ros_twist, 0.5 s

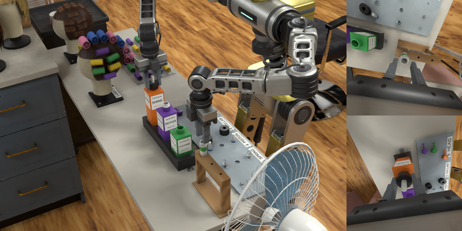R 445 -116 992, 0 0 -100, -100 0 0, 37. L 447 273 1001, 0 0 -100, 0 100 0, 34. Base. Camera 1038 1428 1979, -32 -76 -57, -90 44 -7

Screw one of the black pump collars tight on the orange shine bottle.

right_twist: {linear: {x: -0.001, y: 0.000, z: 0.000}, angular: {x: 0.00, y: 0.00, z: -0.02}}
right_gripper: {position: 0.050}
left_twist: {linear: {x: 0.000, y: 0.000, z: -0.014}, angular: {x: 0.00, y: 0.00, z: 0.00}}
left_gripper: {position: 0.034}
cmd_vel: {linear: {x: 0.000, y: 0.000}, angular: {z: 0.000}}
